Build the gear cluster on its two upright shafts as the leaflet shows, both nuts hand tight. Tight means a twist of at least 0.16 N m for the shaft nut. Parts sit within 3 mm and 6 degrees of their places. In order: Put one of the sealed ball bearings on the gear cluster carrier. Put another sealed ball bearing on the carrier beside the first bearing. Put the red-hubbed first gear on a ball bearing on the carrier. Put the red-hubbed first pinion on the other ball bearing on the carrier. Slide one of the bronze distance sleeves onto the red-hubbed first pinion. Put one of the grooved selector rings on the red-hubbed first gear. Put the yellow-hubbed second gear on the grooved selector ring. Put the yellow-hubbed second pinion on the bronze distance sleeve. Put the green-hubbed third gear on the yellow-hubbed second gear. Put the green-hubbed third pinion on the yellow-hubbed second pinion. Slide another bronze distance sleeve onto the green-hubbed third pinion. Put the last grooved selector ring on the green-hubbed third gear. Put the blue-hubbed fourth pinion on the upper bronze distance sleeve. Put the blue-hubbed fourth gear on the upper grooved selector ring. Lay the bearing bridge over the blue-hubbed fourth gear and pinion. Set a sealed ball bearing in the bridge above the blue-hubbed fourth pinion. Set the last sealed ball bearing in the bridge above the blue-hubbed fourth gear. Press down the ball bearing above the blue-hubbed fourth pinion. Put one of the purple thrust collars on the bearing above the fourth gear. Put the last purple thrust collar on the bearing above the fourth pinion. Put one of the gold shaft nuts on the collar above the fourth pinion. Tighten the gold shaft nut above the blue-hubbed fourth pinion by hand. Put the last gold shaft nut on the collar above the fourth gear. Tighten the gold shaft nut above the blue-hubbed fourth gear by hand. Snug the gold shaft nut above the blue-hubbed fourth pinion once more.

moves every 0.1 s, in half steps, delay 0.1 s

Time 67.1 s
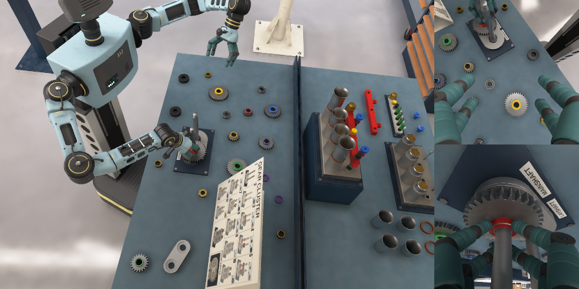C557 R482795440541586532436502577024t518474630i519514627m481508626r481486629e394742383 L509738515469586461422500562080t519548631i519452631m481451631r481548631e481723587

Rt501461500i500551502m500551502r500453500
Rt502467495i500556496m500533496r500469496
Rt501487497i500560491
Rt500497499i500564485
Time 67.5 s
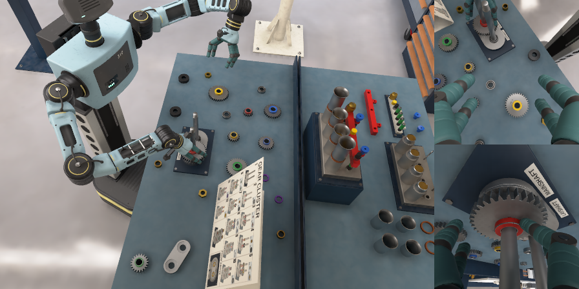C557 R482794438540585533436500577079t519433631i519528634m481562632r481437632e394742382 L510738513469587461422500562080t519548631i519452631m481451631r481548631e482724586

Rt500502501i500558480r500498499
Rt500502501i500521489
Ri500491506
Rt500501500i500480511
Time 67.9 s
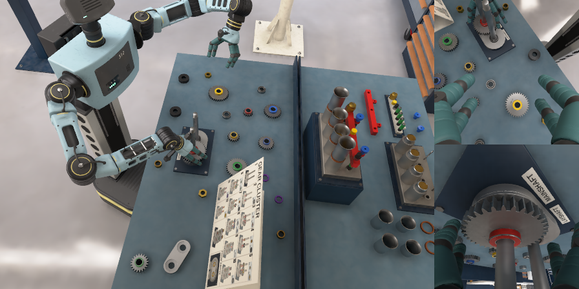C557 R482799439539586533436500577112t519433631i519587620m481566631r481434631e394744383 L510738514469586461422500562080t519548631i519452631m481451631r481548631e482724587

Ri500482510
Ri500489505
hold
hold
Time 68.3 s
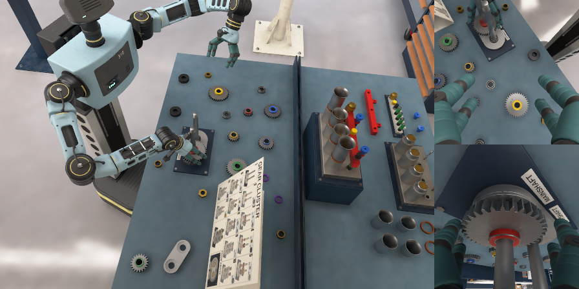C557 R482798439540586533436500577112t519434631i519568631m481566631r481434631e394744383 L510738514469586461422500562080t519548631i519452631m481451631r481548631e481724587

R492492494 L509506500494494504500
R485482489 L527514499488486508500t500494500i500506500m500507500r500494500
R475466478499504502500 L558532497478472514500i500511500m500511500r500489500
R467452470498512504500 L585552496470464519500t500494500i500505500m500506500r500495500
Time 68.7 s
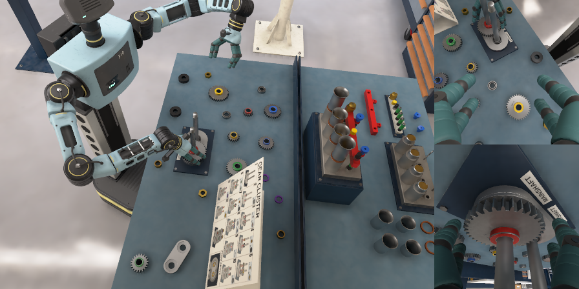C557 R480797438540586533436500577112t519434631i519567631m481566631r481434631e393743382 L513739513468584455419500558075t519545631i519454631m481454631r481546631e481724587

R463442464495530507500 L601576494463460519500t500494500i500505500m500505500r500495500
R463438460493548512500 L604594491465460515500t500497500i500503500m500503500r500497500
R467436457492564518500 L594610489469464510500t500494500i500510500m500510500r500490500
R472434455493576521500t500506500i500494500m500494500r500506500 L582622488473468508500t500497500i500503500m500504500r500497500
